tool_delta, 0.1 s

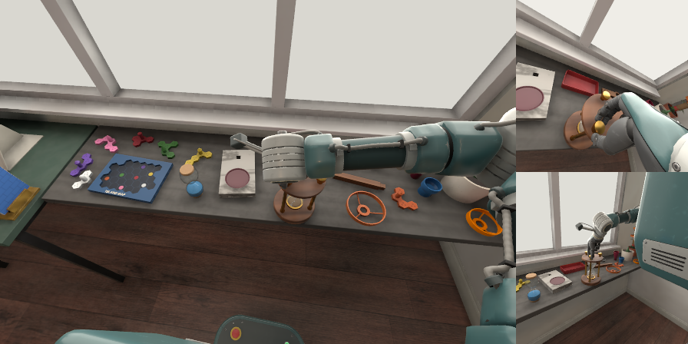R 78 467 329, -1 100 1, 50 0 87, 22, tips 16 26 124, 24 62 126, 6 64 126, -10 40 66, -21 39 60. Base. Camera 667, 0 80 60, 100 0 0

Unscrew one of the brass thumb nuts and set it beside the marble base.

R499500500501500448484t500510498i499498499m500496499r500500498l500500498 B500500500
